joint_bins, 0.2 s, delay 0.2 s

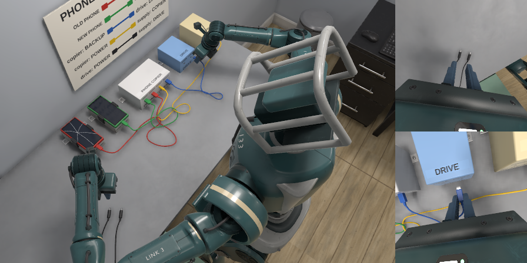R joints 63 60 -69 90 67 -69 30, 551 -362 73, 34 1 -94, 0 -100 -1, 12. L joints 104 72 -109 113 92 -84 -12, 402 337 142, -1 0 -100, -79 -61 0, 23. Torso joints 436. Base. Camera -4 475 1122, 27 -44 -85, -80 -60 5

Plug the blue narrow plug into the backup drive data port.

128 123 122 128 122 134 136 0 128 128 128 128 128 128 128 52 128 128 128 128
